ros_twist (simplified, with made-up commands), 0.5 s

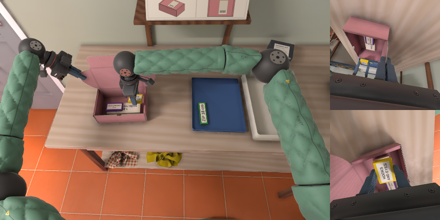R 780 135 118, 0 0 -100, -91 41 0, 42. L 936 324 167, -20 -62 -76, 95 -30 0, 2. Base. Camera 245 154 856, 50 -14 -86, -33 -94 -3

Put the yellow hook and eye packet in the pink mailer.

right_twist: {linear: {x: 0.046, y: 0.062, z: -0.138}, angular: {x: -0.01, y: 0.00, z: 0.17}}
right_gripper: {position: 0.039}
left_twist: {linear: {x: 0.000, y: -0.001, z: 0.000}, angular: {x: 0.00, y: 0.00, z: 0.00}}
left_gripper: {position: 0.000}
cmd_vel: {linear: {x: 0.000, y: 0.000}, angular: {z: 0.000}}
